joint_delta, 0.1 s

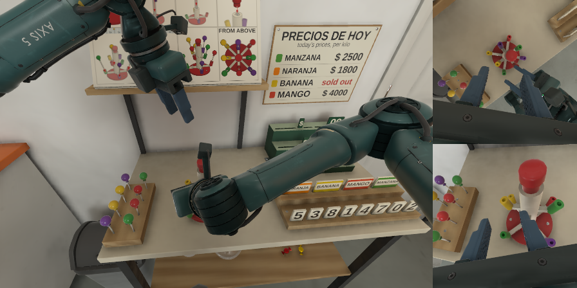R joints 95 19 -104 128 -145 81 100, 423 27 150, 72 26 -64, 33 -94 0, 43. L joints 102 25 -68 92 -84 99 21, 471 41 337, 21 -24 -95, -76 -65 0, 46. Torso joints 375. Base. Head -5 35. Camera 117 -7 500, 81 -7 -58, -8 -100 0

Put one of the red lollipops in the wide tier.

R482380519422520562539500 L488587519576475468552500 B500500500
